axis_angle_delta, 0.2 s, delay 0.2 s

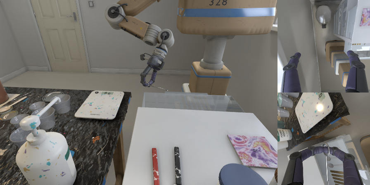R 291 -371 192, 46 -38 -81, -71 39 -59, 0, tips 0 -8 130, 0 6 131. L 455 279 417, 0 0 -100, 0 -100 0, 126, tips 0 75 146, 0 -74 147. Camera 914 -324 514, -87 -10 -49, -11 99 -1

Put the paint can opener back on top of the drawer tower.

right position: 6.5 1.9 -0.3; rotation: 0.36 0.93 0.00 10.7; thumb: 0.0 1.3 -0.9; index: 0.0 -2.1 -1.8
left position: 0.0 0.0 0.0
